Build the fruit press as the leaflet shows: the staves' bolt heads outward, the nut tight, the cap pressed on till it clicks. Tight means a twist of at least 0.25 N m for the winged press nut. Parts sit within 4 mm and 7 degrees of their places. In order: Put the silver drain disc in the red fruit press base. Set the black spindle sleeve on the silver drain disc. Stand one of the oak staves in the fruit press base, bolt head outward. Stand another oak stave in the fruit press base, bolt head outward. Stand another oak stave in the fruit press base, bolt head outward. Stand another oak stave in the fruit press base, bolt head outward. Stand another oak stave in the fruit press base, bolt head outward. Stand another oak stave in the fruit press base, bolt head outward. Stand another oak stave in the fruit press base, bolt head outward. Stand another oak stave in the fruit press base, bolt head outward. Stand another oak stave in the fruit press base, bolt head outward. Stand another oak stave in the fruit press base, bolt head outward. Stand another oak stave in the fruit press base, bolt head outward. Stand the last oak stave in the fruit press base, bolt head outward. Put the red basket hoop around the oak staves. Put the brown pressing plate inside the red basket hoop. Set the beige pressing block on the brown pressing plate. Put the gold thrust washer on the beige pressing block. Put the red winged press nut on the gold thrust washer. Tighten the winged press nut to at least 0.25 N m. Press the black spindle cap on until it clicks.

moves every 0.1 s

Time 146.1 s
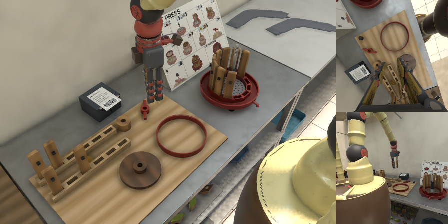C546 R484656418501600500542500409036e547519369

R443500462499484501500
R443502461499484501500
R443503461500483501500
R443505461500485502500
R444507462499487502500
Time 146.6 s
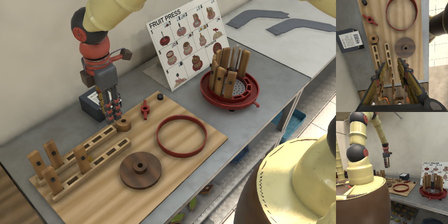C546 R454657397501600501566500425036e530526362

R448511465499491501500
R455515470499495501500
R469519478
R484517489500499502500
R496512496
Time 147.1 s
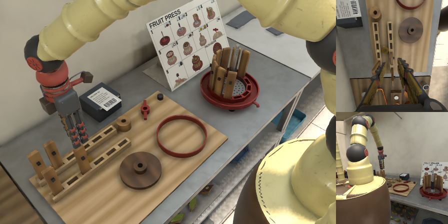C546 R433666384501600500573499431036e516536358

hold
R501499500
hold
hold
hold
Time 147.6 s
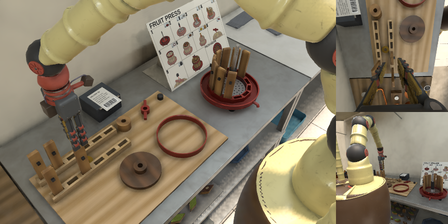C546 R433667383500600500573500431036e515537358

hold
hold
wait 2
R503498500
R504498501
hold
